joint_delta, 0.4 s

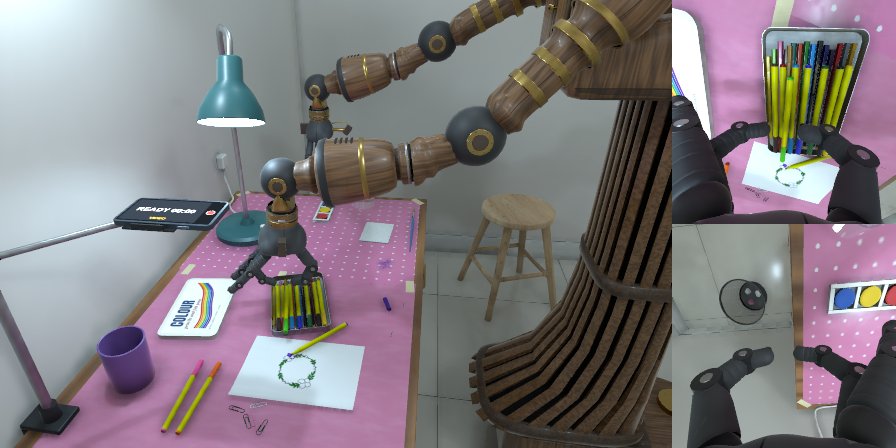R joints 54 0 21 0 -75 -90, 699 -237 87, 0 0 -100, 0 100 0, 20, tips 0 -20 129, 23 102 129, 0 18 130, -23 102 129. L joints 37 8 45 6 -79 9, 658 330 56, 7 2 -100, -96 -25 -7, 28, tips 0 24 129, 23 -100 131, 0 -22 130, -23 -100 131. Torso joints 864. Camera 386 1080 625, 18 -86 -48, -98 -19 -4

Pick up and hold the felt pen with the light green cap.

R499500502500499500499t500500500i500500500m500500500r500500500 L536495373495592492492t500496500i500498498m500505500r500498498
